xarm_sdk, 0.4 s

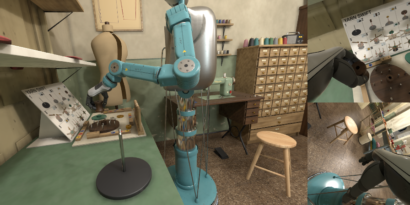R 2 -254 0, 3 28 -96, -100 -4 -4, 96, tips 15 -12 123, 21 106 124, 4 106 125. L 409 373 161, 23 -35 -91, -84 -55 0, 23, tips 16 -26 124, 23 -64 125, 6 -66 125. Base. Camera -15 970 329, 23 -94 -24, -97 -23 -5
right.set_servo_cartesian([1.6, -253.8, 0.3, -177.7, 16.3, -87.2])
right.set_gripper_position(850)
right.move_thumb(15.1, -12.0, 123.1)
right.move_index(21.2, 105.6, 124.3)
right.move_middle(4.0, 106.3, 125.3)
left.set_servo_cartesian([408.6, 372.7, 160.8, -179.8, -24.9, -57.0])
left.set_gripper_position(207)
left.move_thumb(16.1, -26.4, 124.2)
left.move_index(23.4, -63.6, 125.3)
left.move_middle(5.9, -66.0, 124.9)
base.move(0.0, 0.0, 0.0)

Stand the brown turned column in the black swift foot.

right.set_servo_cartesian([1.5, -253.9, 0.3, -177.7, 16.3, -87.2])
right.move_thumb(15.0, -12.0, 123.1)
left.set_servo_cartesian([342.8, 445.4, 190.0, -179.9, -24.4, -59.7])
left.set_gripper_position(74)
left.move_thumb(18.4, -46.1, 118.3)
left.move_index(21.9, -53.6, 122.4)
left.move_middle(5.7, -56.4, 121.2)
base.move(0.1, -0.1, 0.0)
